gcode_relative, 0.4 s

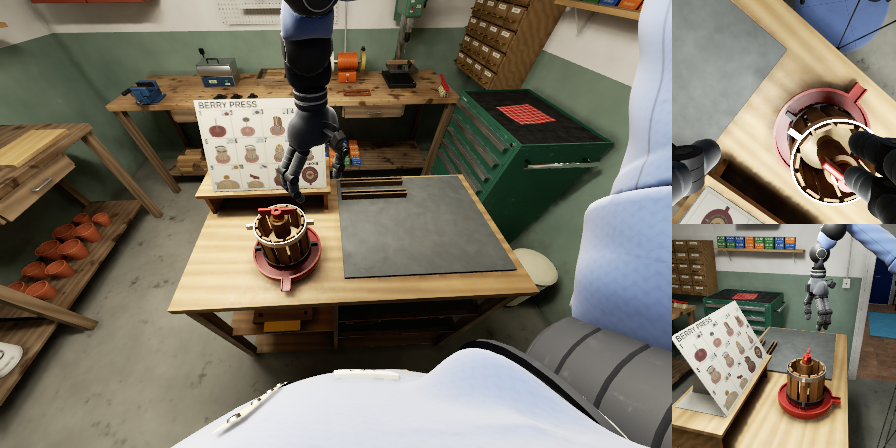R 561 -51 1193, 0 0 -100, -47 88 0, 100, tips 0 -62 176, 15 60 178, -15 61 178. Base. Head -10 50. Camera 132 -19 1544, 63 -11 -77, -18 -98 0

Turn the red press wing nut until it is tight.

M2
